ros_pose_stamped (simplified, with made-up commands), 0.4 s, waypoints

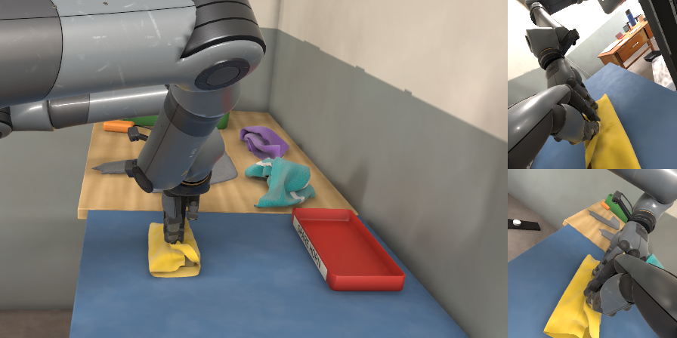R 477 199 46, 0 1 -100, 25 97 1, 0, tips 17 46 121, 24 53 125, 6 49 123, -14 43 56. L 494 269 47, -7 -28 -96, 17 94 -29, 0, tips 17 -48 121, 25 -60 127, 6 -39 118, -14 -43 57. Camera 183 -753 494, 39 87 -30, 92 -38 10
right_pose: {position: {x: 0.4766, y: 0.1990, z: 0.0464}, orientation: {x: -0.124, y: -0.992, z: -0.006, w: 0.000}}
right_gripper: {position: 0.0000}
right_thumb: {thumb_x: 0.0172, thumb_y: 0.0465, thumb_z: 0.1206}
right_index: {index_x: 0.0240, index_y: 0.0529, index_z: 0.1254}
right_middle: {middle_x: 0.0056, middle_y: 0.0489, middle_z: 0.1231}
right_ring: {ring_x: -0.0135, ring_y: 0.0426, ring_z: 0.0563}
left_pose: {position: {x: 0.4939, y: 0.2693, z: 0.0474}, orientation: {x: -0.089, y: -0.985, z: 0.144, w: 0.020}}
left_gripper: {position: 0.0000}
left_thumb: {thumb_x: 0.0174, thumb_y: -0.0483, thumb_z: 0.1211}
left_index: {index_x: 0.0246, index_y: -0.0599, index_z: 0.1268}
left_middle: {middle_x: 0.0056, middle_y: -0.0392, middle_z: 0.1183}
left_ring: {ring_x: -0.0135, ring_y: -0.0427, ring_z: 0.0566}

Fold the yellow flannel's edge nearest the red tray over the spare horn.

right_pose: {position: {x: 0.4557, y: 0.2038, z: 0.0522}, orientation: {x: -0.124, y: -0.992, z: -0.006, w: 0.000}}
right_gripper: {position: 0.0001}
right_thumb: {thumb_x: 0.0214, thumb_y: 0.0709, thumb_z: 0.1072}
right_index: {index_x: 0.0220, index_y: 0.0333, index_z: 0.1160}
right_middle: {middle_x: 0.0056, middle_y: 0.0372, middle_z: 0.1157}
right_ring: {ring_x: -0.0133, ring_y: 0.0418, ring_z: 0.0570}
left_pose: {position: {x: 0.4778, y: 0.2731, z: 0.0540}, orientation: {x: -0.089, y: -0.985, z: 0.144, w: 0.020}}
left_thumb: {thumb_x: 0.0215, thumb_y: -0.0742, thumb_z: 0.1062}
left_index: {index_x: 0.0226, index_y: -0.0344, index_z: 0.1163}
left_middle: {middle_x: 0.0056, middle_y: -0.0359, middle_z: 0.1164}
left_ring: {ring_x: -0.0137, ring_y: -0.0426, ring_z: 0.0567}
